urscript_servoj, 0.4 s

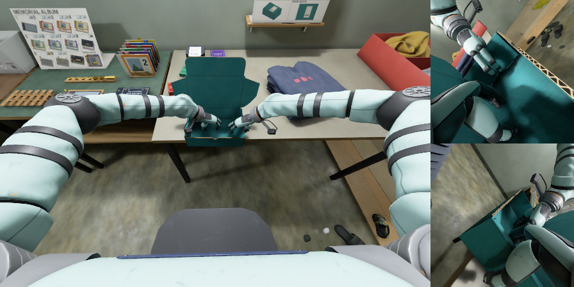R joints 80 54 -96 89 125 -31 -53, 514 -121 828, 18 0 -98, 3 100 0, 49, tips 12 9 104, 18 71 106, 3 70 105. L joints 81 35 -93 76 109 -31 -26, 540 8 815, 14 1 -99, -18 98 -2, 40, tips 12 -16 104, 17 -67 105, 3 -69 105. Torso joints 249. Base. Head -1 52. Camera 125 -2 1360, 52 -1 -85, -2 -100 0
servoj([1.4016, 0.9353, -1.6818, 1.5573, 2.1894, -0.5461, -0.9330]) # right
rq_move(102) # right
set_thumb([0.012, 0.009, 0.104]) # right
set_index([0.018, 0.071, 0.106]) # right
set_middle([0.003, 0.070, 0.105]) # right
servoj([1.4177, 0.6058, -1.6301, 1.3247, 1.9005, -0.5358, -0.4609]) # left
rq_move(129) # left
set_thumb([0.012, -0.016, 0.104]) # left
set_index([0.017, -0.067, 0.105]) # left
set_middle([0.003, -0.069, 0.105]) # left
set_torso([0.249])
set_base([0.000, 0.000, 0.0000])
set_head([-0.0226, 0.9053])

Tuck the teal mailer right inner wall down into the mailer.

servoj([1.4012, 0.9323, -1.6801, 1.5507, 2.1931, -0.5508, -0.9348]) # right
rq_move(119) # right
set_thumb([0.012, 0.016, 0.104]) # right
set_index([0.018, 0.072, 0.106]) # right
set_middle([0.004, 0.069, 0.106]) # right
servoj([1.4054, 0.5936, -1.6340, 1.3038, 1.9015, -0.5416, -0.4738]) # left
rq_move(108) # left
set_thumb([0.013, -0.010, 0.104]) # left
set_index([0.018, -0.068, 0.105]) # left
set_base([0.000, 0.000, -0.0003])
